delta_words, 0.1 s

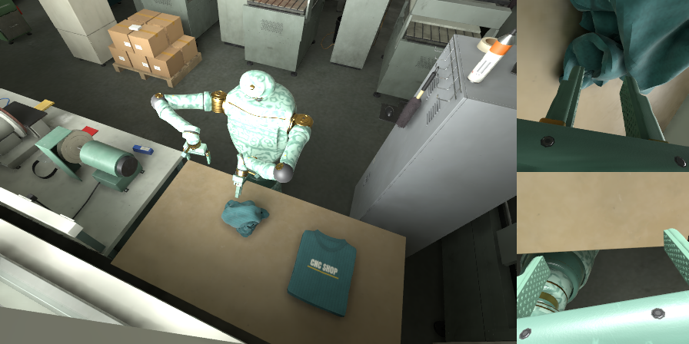R -312 1060 845, 0 100 0, -98 0 22, 110. L -91 1187 697, -17 80 -57, -22 -60 -77, 36. Base. Camera 1283, 2 81 58, 100 -2 0

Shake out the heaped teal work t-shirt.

R right 0 L down 9 near 2 tipnear 7 ccw 1 tipleft 2 close 3 B500500500
